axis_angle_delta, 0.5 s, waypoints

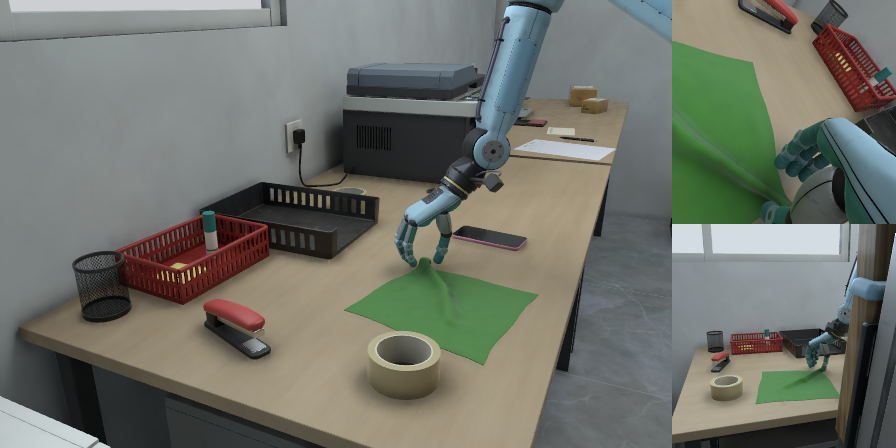R 752 16 32, 1 3 -100, 79 62 3, 35, tips 15 22 124, 21 71 125, 4 72 125, -13 72 122, -27 74 110. Camera 422 1000 483, 44 -83 -35, -89 -46 -2

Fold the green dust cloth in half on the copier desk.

position: 0.2 -0.6 1.7; rotation: 0.28 -0.05 0.96 19.0; gripper: 3.5; thumb: 0.0 0.0 0.0; index: 0.0 0.0 0.0; middle: 0.0 0.0 0.0; ring: 0.0 0.1 0.0; little: 0.0 0.0 0.0
